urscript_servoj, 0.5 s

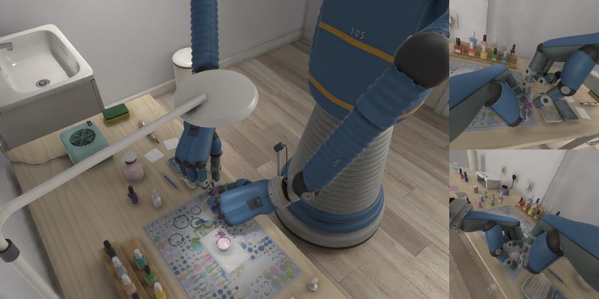R joints 102 13 45 81 83 16 -122, 773 33 80, -10 19 -98, 89 46 0, 7, tips 27 51 198, 29 99 201, 11 70 120, -18 64 106. L joints 99 11 15 86 -51 38 63, 773 48 26, 5 -77 -64, -100 -7 0, 11, tips 27 -48 197, 29 -97 200, 11 -72 101, -19 -69 90. Torso joints 282. Camera 1138 621 932, -40 -57 -72, -81 59 -1
servoj([1.7836, 0.2226, 0.7913, 1.4074, 1.4502, 0.2793, -2.1313]) # right
rq_move(243) # right
set_thumb([0.027, 0.051, 0.198]) # right
set_index([0.029, 0.099, 0.201]) # right
set_middle([0.011, 0.070, 0.120]) # right
set_ring([-0.018, 0.064, 0.106]) # right
servoj([1.7349, 0.1873, 0.2687, 1.5017, -0.8985, 0.6680, 1.0970]) # left
rq_move(237) # left
set_thumb([0.027, -0.048, 0.197]) # left
set_index([0.029, -0.097, 0.200]) # left
set_middle([0.011, -0.072, 0.101]) # left
set_ring([-0.019, -0.069, 0.090]) # left
set_torso([0.282])

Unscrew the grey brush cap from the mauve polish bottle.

servoj([1.6470, 0.3747, 0.9908, 1.5158, 0.9012, 0.4320, -1.4420]) # right
set_thumb([0.026, 0.051, 0.198]) # right
set_index([0.029, 0.098, 0.201]) # right
set_middle([0.010, 0.070, 0.119]) # right
set_ring([-0.018, 0.065, 0.106]) # right
servoj([1.7349, 0.1870, 0.2685, 1.5019, -0.8974, 0.6680, 1.0964]) # left
rq_move(255) # left
set_thumb([0.029, -0.060, 0.194]) # left
set_index([0.031, -0.085, 0.196]) # left
set_middle([0.011, -0.071, 0.102]) # left
